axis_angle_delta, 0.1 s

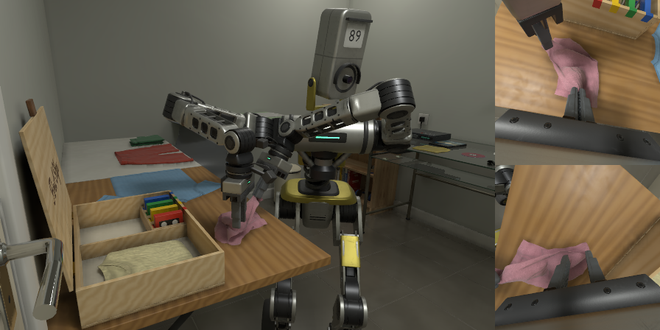R 403 -238 61, -1 -1 -100, 98 -17 0, 30. L 263 -205 84, 31 -43 -85, -82 -58 0, 2. Base. Camera 1157 -111 423, -95 -13 -27, -14 99 1

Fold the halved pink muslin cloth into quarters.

right position: 0.3 0.0 -0.1; rotation: 0.50 -0.81 -0.30 0.1
left position: 0.3 0.0 0.0; gripper: 0.4
base: -0.1 0.0 0.0
